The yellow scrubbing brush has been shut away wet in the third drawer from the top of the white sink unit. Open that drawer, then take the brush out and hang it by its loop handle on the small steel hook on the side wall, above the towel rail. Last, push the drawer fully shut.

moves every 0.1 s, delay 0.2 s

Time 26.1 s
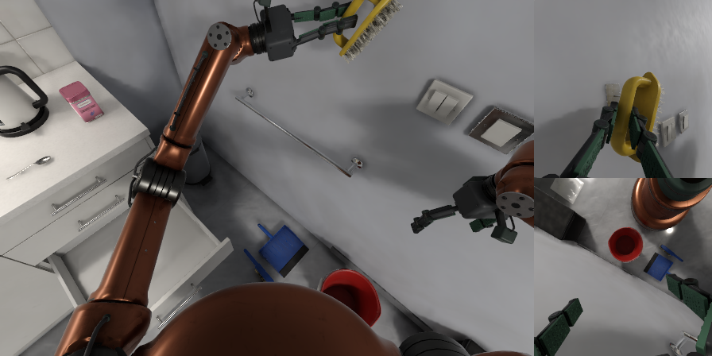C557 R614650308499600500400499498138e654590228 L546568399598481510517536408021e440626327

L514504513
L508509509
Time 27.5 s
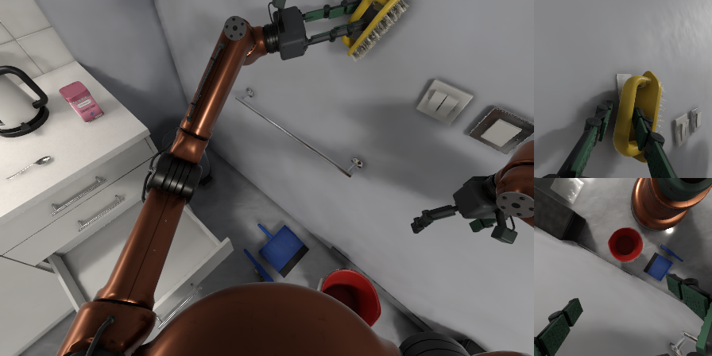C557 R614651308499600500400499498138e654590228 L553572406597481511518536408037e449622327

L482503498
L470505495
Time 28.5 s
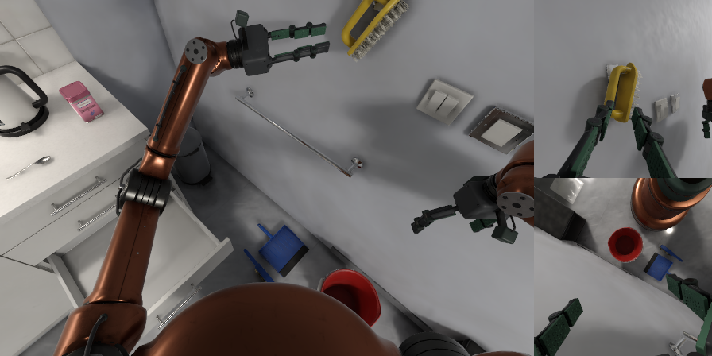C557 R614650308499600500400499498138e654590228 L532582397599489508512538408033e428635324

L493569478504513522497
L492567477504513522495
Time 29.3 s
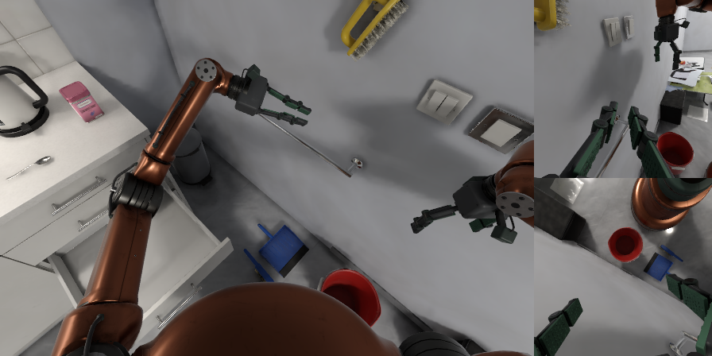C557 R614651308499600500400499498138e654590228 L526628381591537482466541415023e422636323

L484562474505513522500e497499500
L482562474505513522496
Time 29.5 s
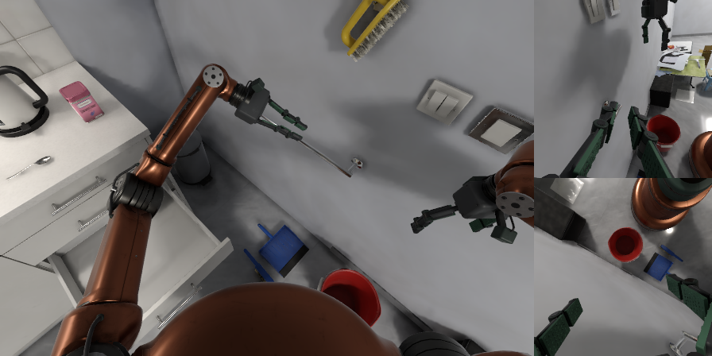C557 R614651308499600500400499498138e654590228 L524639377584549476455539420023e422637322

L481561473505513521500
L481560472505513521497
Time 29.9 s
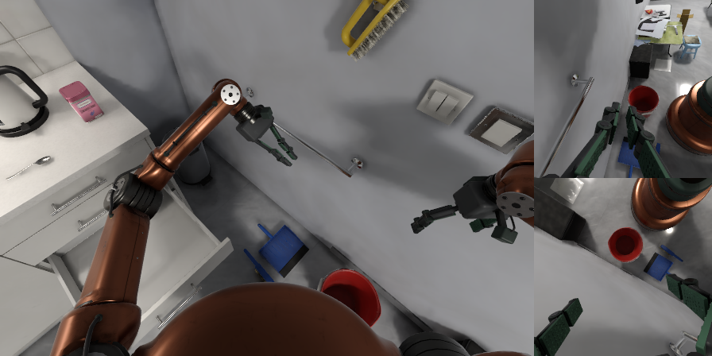C557 R614650308499600500400499498138e654590228 L519660368565569469435529430015e421637322

L477557470505514521500
L475557469505514520496
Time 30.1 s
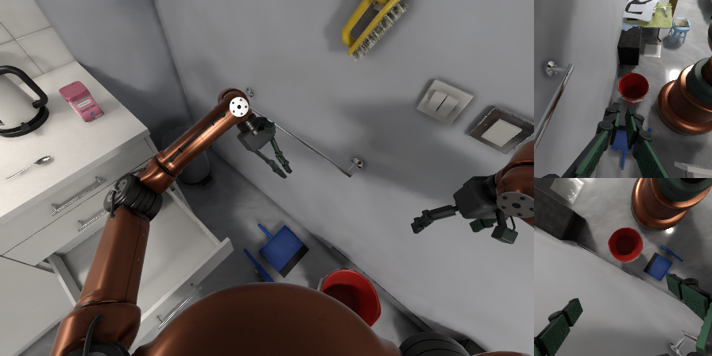C557 R614650308499600500400499498138e654590228 L515671364553578466426523436012e421639321

L474556469505514520500
L472555468506514520500
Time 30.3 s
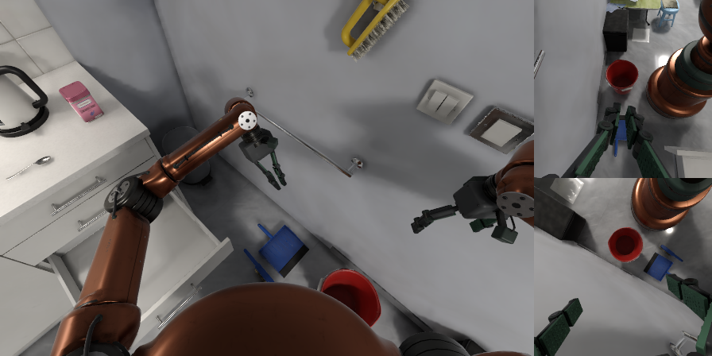C557 R614650308499600500400499498138e654590228 L511681359541584465419515443012e420641321

L471554467506515520500
L470552467506515520494
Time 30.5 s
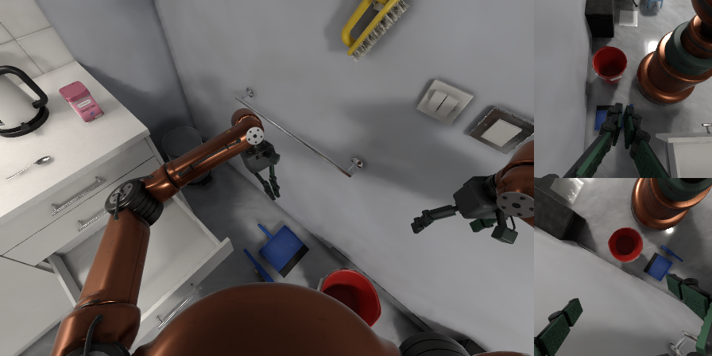C557 R614650308499600500400499498138e654590228 L507690353528589465413507450006e420643320

L470550467505514519500e498503498
L473544470504513517500e497495501
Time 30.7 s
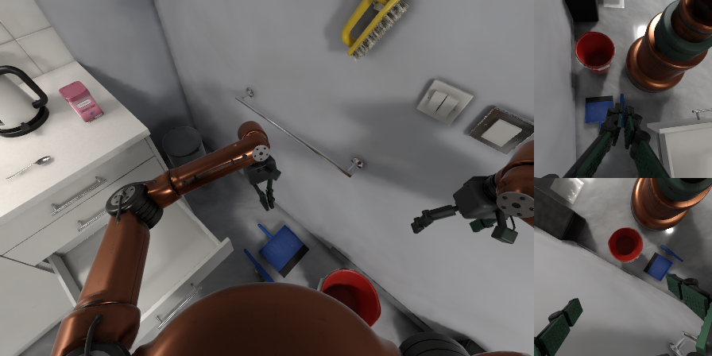C557 R614650308499600500400499498138e654590228 L502700348514593466409498458006e419645319

L477535476504510513500e498494502
L478531477503510512500
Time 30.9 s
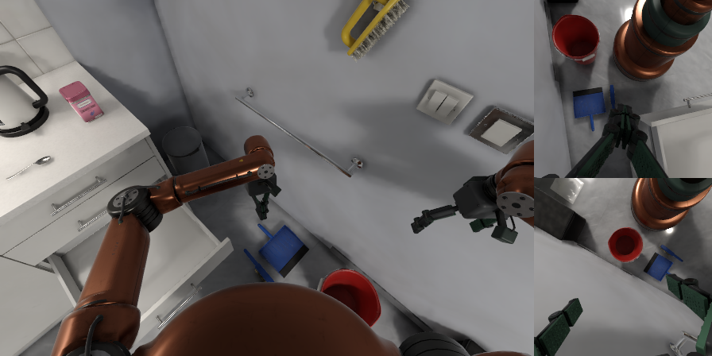C557 R614650308499600500400499498138e654590228 L497709342500595469407489466000e419647318

L475533476504510513500
L470539470504513515500e502506498
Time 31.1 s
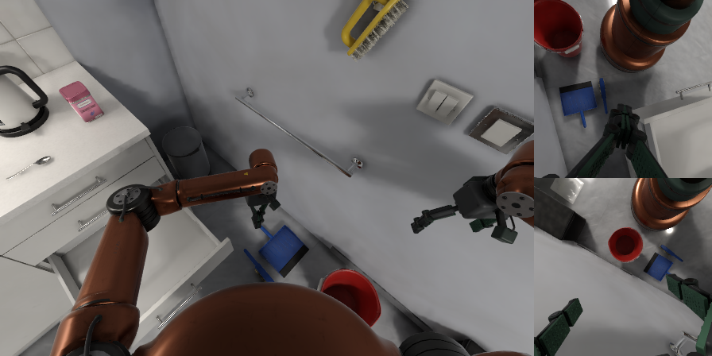C557 R614650308499600500400499498138e654590228 L493715338490595471406481472000e419645319

L466544465505514517500e504503500
L462545463505515518500e505506499
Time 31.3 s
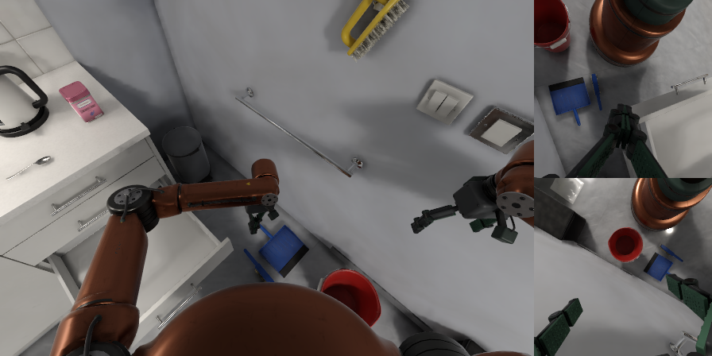C557 R614650308499600500400499498138e654590228 L489721334481595474406475477000e418646318

L460545461505516518500e507512497
L459544461505516518500e511508499
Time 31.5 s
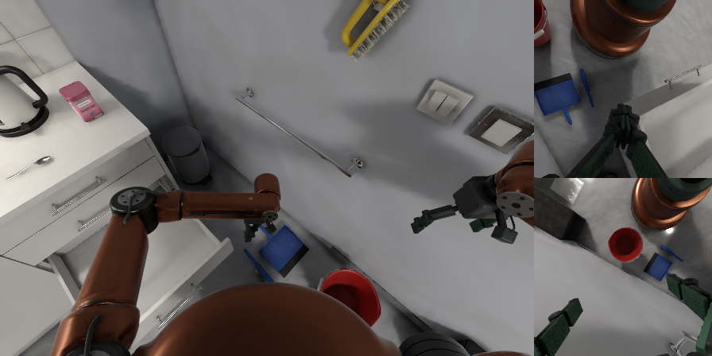C557 R614650308499600500400499498138e654590228 L484728328470593479407467484000e419647318

L458543460505516517500e513511498
L457541460505516517500e513516495
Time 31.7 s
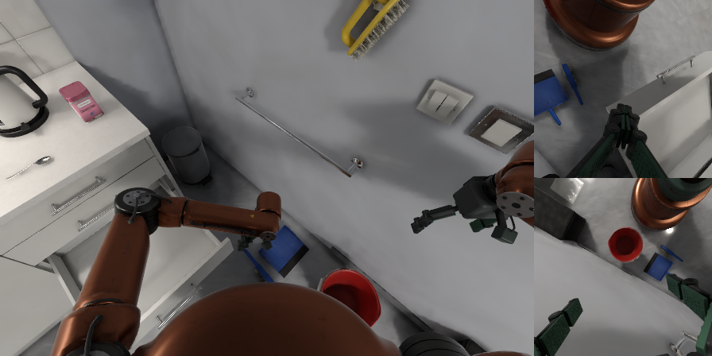C557 R614650308499600500400499498138e654590228 L477736322459590485410457491000e420649318

L456539460504516517500e516519495
L459536462504515515500e521517496
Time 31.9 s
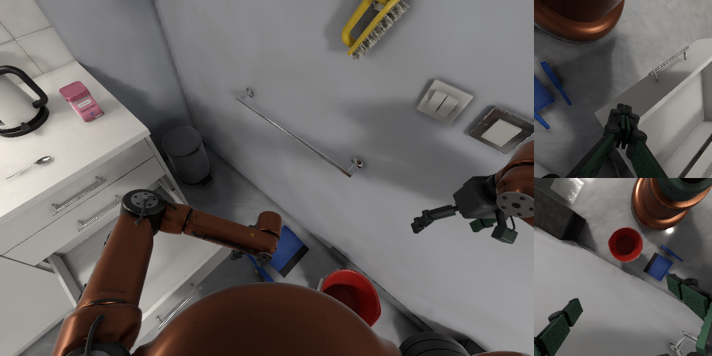C557 R614650308499600500400499498138e654590228 L470744315449585492414448498000e422650318

L463531467504513514500e520518495
L472523475503510510500e513516493
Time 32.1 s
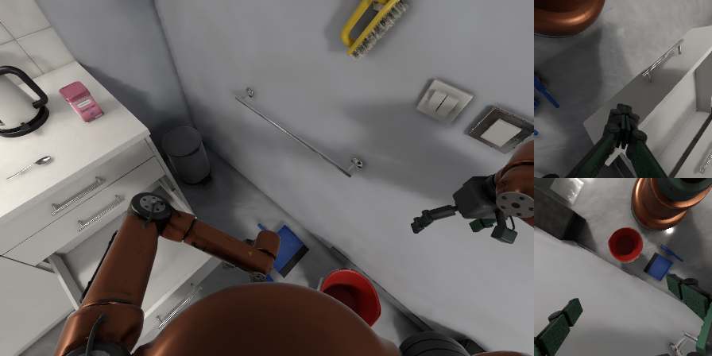C557 R614651308499600500400499498138e654590228 L462751308440580499420440504000e424654317

hold
L494505494
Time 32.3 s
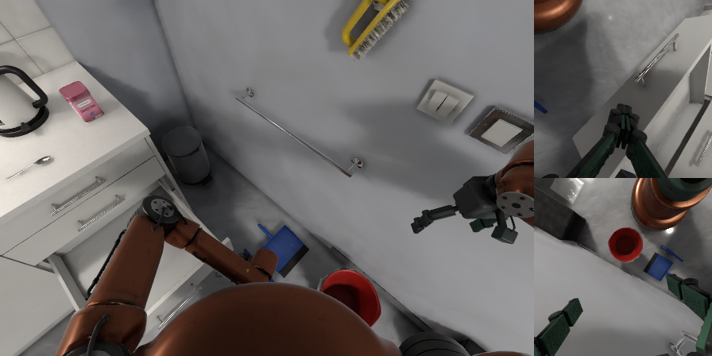C557 R614650308499600500400499498138e654590228 L456756302433574507426433509000e428656316

L499501499
hold
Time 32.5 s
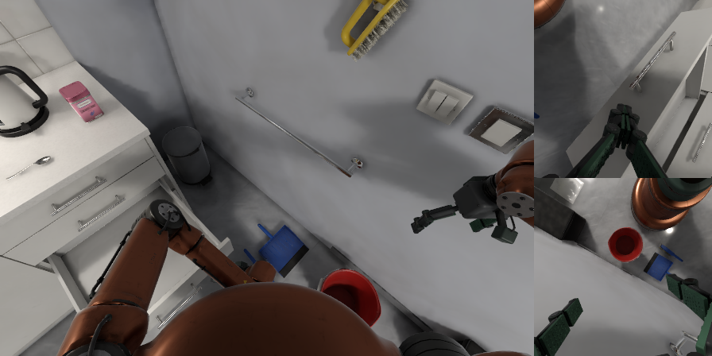C557 R614650308499600500400499498138e654590228 L452759299430571511430429512000e430659315

hold
L492501507
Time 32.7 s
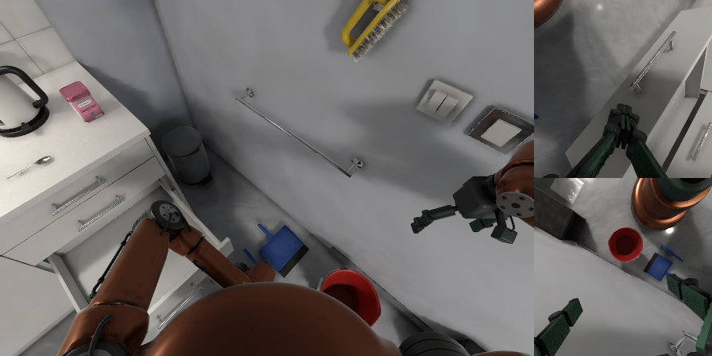C557 R614651308499600500400499498138e654590228 L452760299430571511430429512000e430659315

L484503515
L476505523
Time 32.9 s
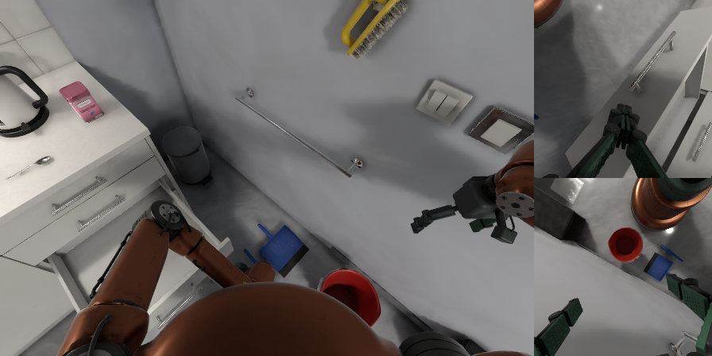C557 R614651308499600500400499498138e654590228 L452760299430571511430429512000e430659315

L473505526
L469504530
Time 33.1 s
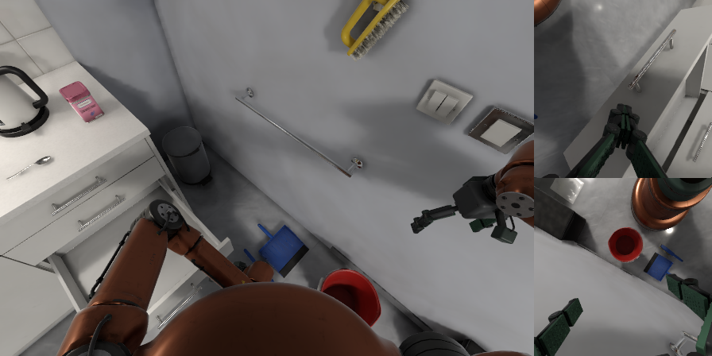C557 R614651308499600500400499498138e654590228 L449760301430571511430429512000e428659315

L464502535
L456501543e473479504
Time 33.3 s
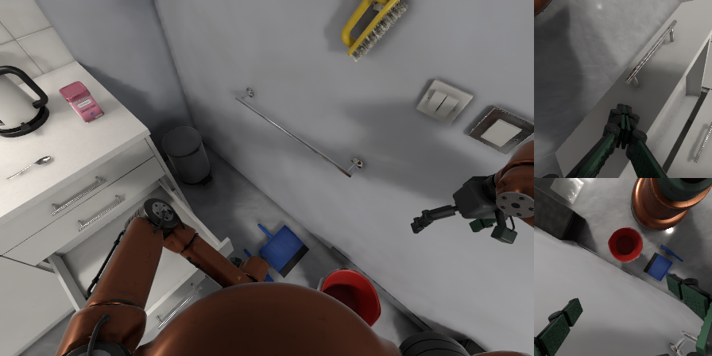C557 R614651308499600500400499498138e654590228 L445761305430571511430429512000e425657315

L449501550e472476503
L447500551e473477502
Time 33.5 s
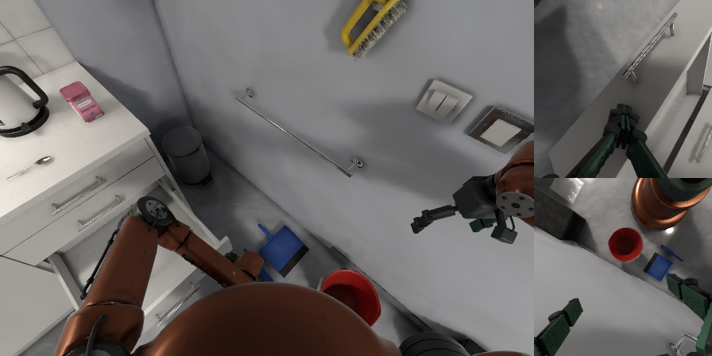C557 R613651308499600500400499498138e653590228 L440762310430571510430430512000e421655316

L447499551e473479499
L447499551e475482498
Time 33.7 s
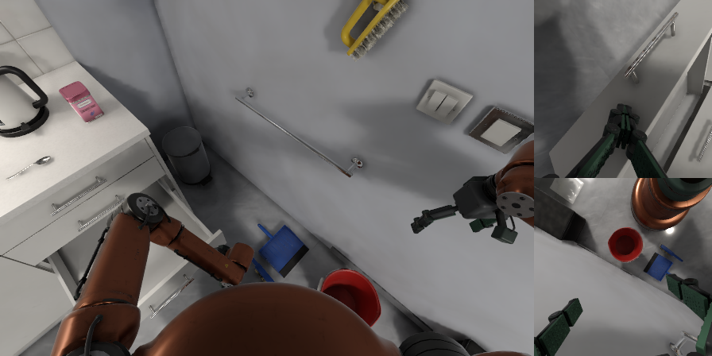C557 R614650308499600500400499498138e654590228 L433762318430571511430430512000e416651316

L447499551e478484498
L446499552e482486498
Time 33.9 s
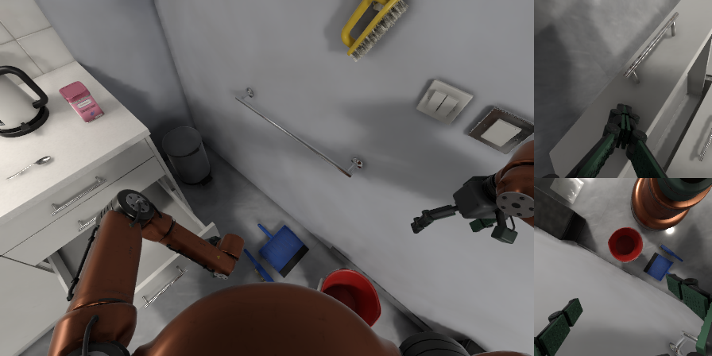C557 R614650308499600500400499498138e654590228 L424762326431571510430430512000e411647316

L447499551
L447499551
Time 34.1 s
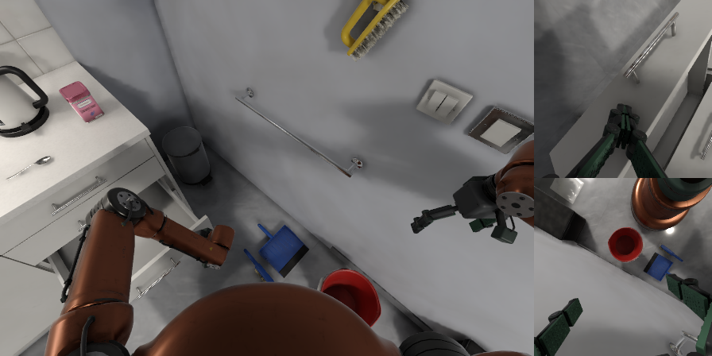C557 R614651308499600500400499498138e654590228 L415762334431571510430430512000e408644316

L447499551
L447499551e486506491
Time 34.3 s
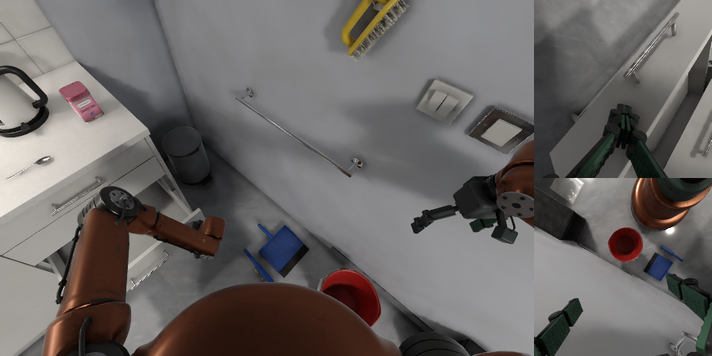C557 R614650308499600500400499498138e654590228 L407762343431571510430430512000e405642315

L448499551e489510491
L448499550e495512493
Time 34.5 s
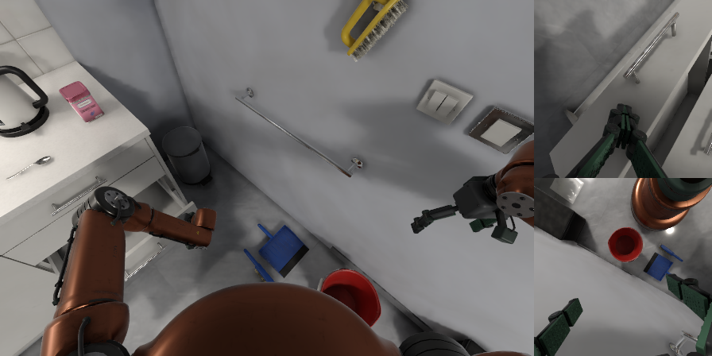C557 R614650308499600500400499498138e654590228 L398762351431571510430430512000e403641315

L448499550e503512497
L450499549
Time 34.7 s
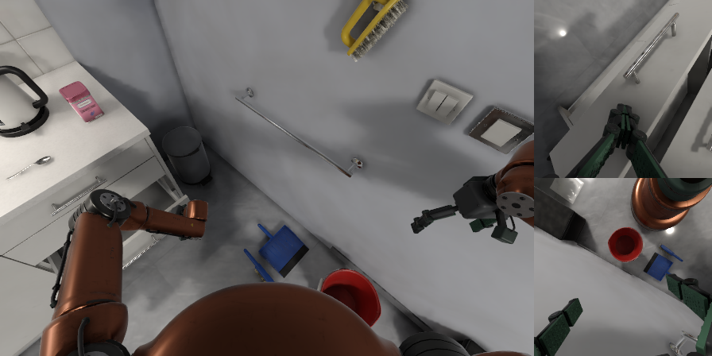C557 R614650308499600500400499498138e654590228 L389762360431571510430430512000e400643313

L452499546
L460499539
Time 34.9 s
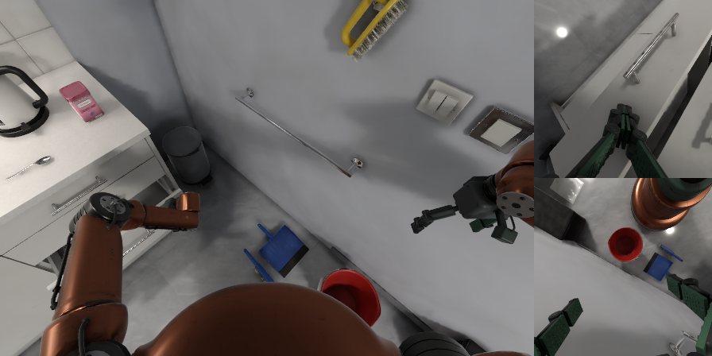C557 R614650308499600500400499498138e654590228 L381762368431571510430430512000e401645312

L467499532
L476499524
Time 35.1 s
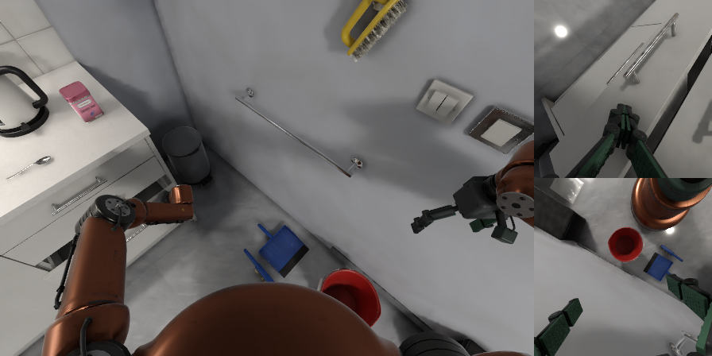C557 R614650308499600500400499498138e654590228 L372762376431571510430430512000e403648312

L481499519
L484499516
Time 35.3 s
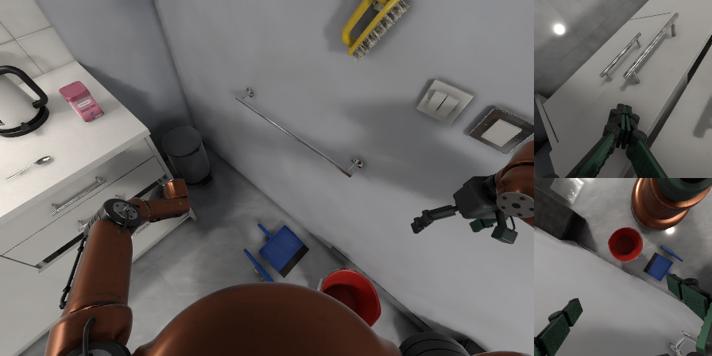C557 R614650308499600500400499498138e654590228 L366762382431571510430430512000e406652311

L487499513501500501510
L497498503501500501507
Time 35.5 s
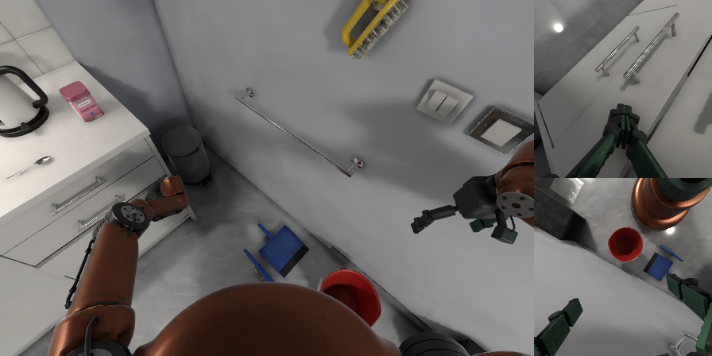C557 R614650308499600500400499498138e654590228 L363762385431571510430430512000e409656311

L508497493e480486500
L515493487501501500536e465473502
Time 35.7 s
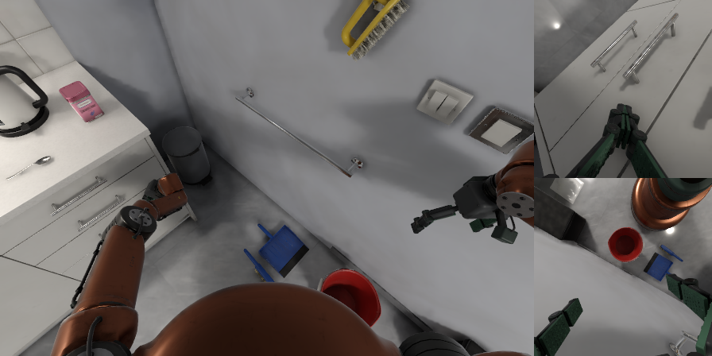C557 R614650308499600500400499498138e654590228 L360762388431571510430430512000e413660310

L529489479e463466502
L542482474500500500540e469461504
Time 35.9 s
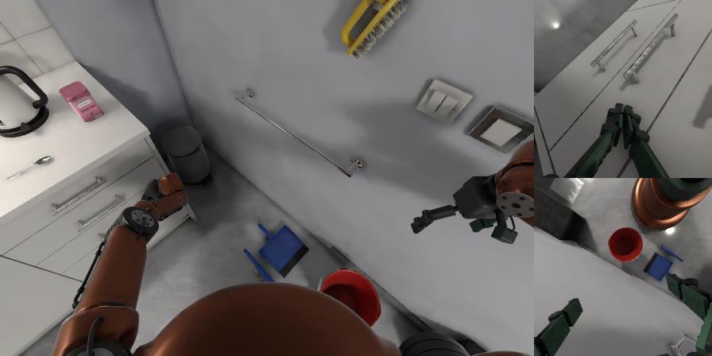C557 R614651308499600500400499498138e654590228 L360761387430571511430429511004e411659310

L547479473500500500540
L545481475500500500540
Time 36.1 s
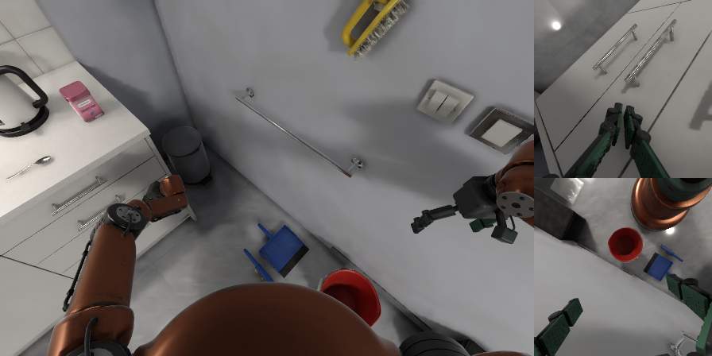C557 R614650308499600500400499498138e654590228 L364760384430571511430429512010e405654310

L530486482499499500533
L517492490
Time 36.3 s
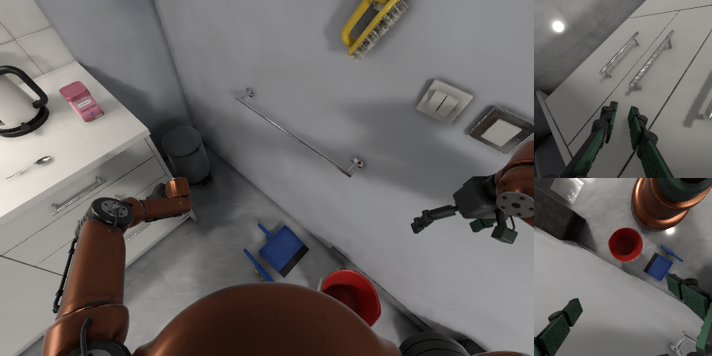C557 R614650308499600500400499498138e654590228 L372756380430571512430429512027e400647311

L505497496499499500500
hold
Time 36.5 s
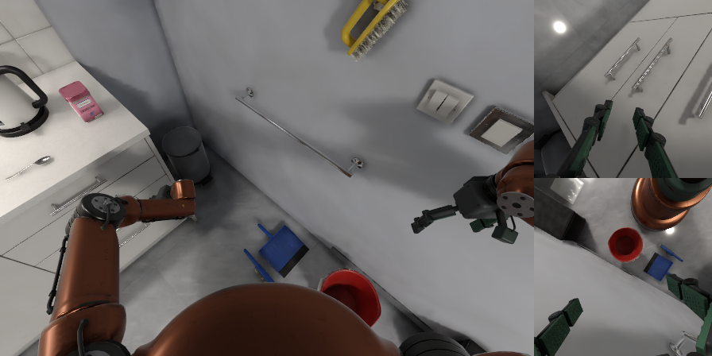C557 R614650308499600500400499498138e654590228 L379753376430571512430429512045e398643311

hold
hold
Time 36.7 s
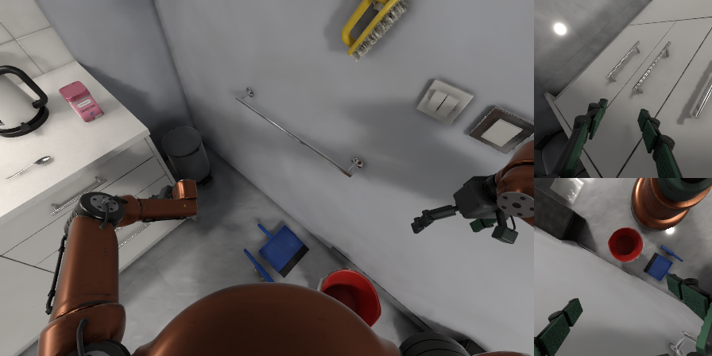C557 R614650308499600500400499498138e654590228 L380753375430571511430429512060e398643311

hold
hold
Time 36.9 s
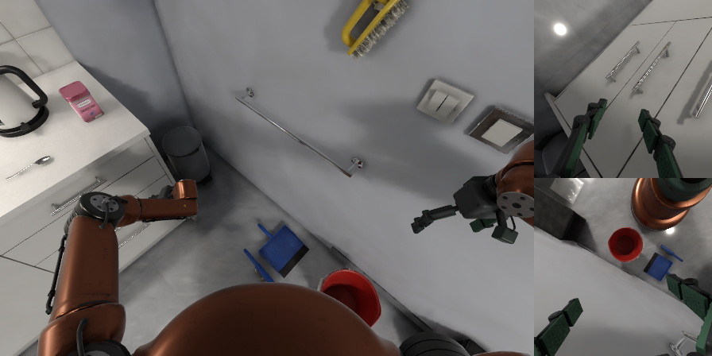C557 R614650308499600500400499498138e654590228 L380753375430571511430429512060e398642312

hold
hold
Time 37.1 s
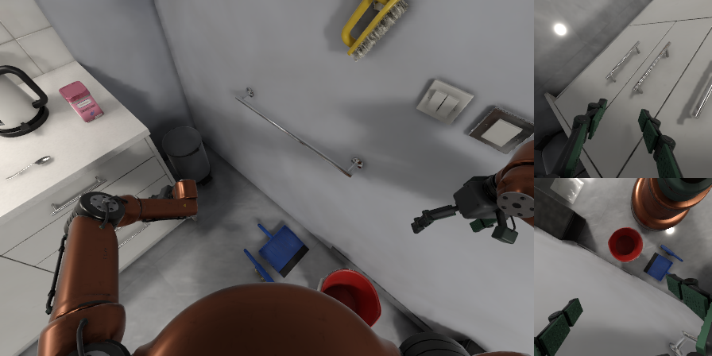C557 R614650308499600500400499498138e654590228 L380753375430571511430429512060e398642312

hold
hold
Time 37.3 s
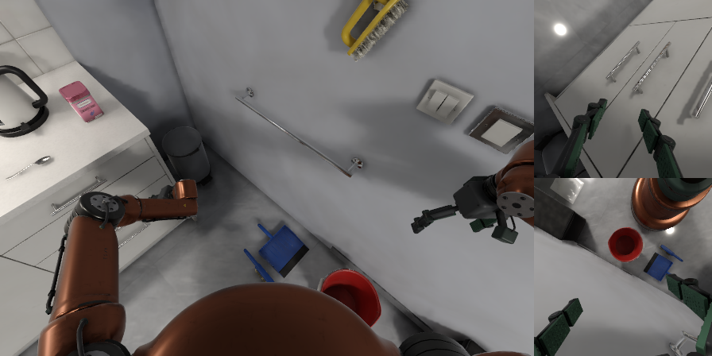C557 R614650308499600500400499498138e654590228 L380753375430571511430429512060e398642312

hold
hold
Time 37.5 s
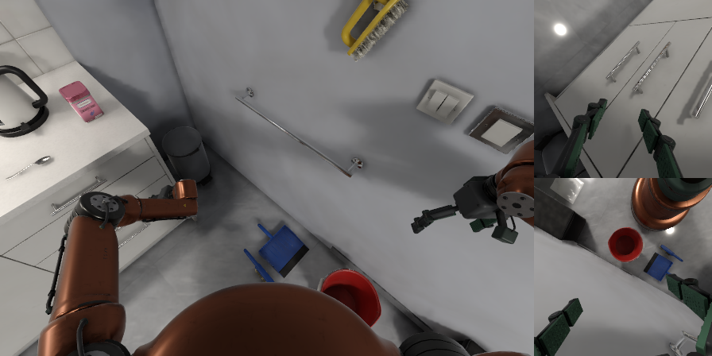C557 R614650308499600500400499498138e654590228 L380753375430571511430429512060e398642312

hold
hold
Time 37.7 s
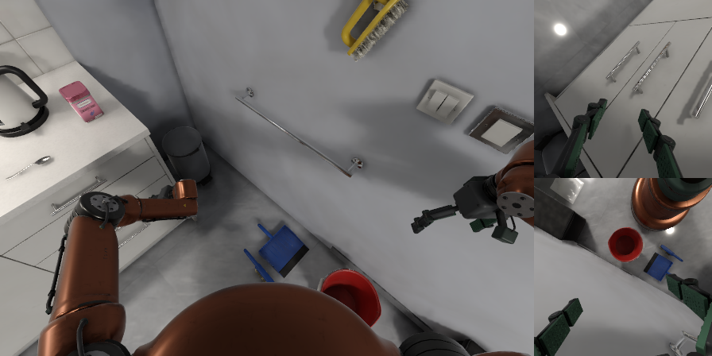C557 R614650308499600500400499498138e654590228 L380753375430571511430429512060e398642312

hold
hold
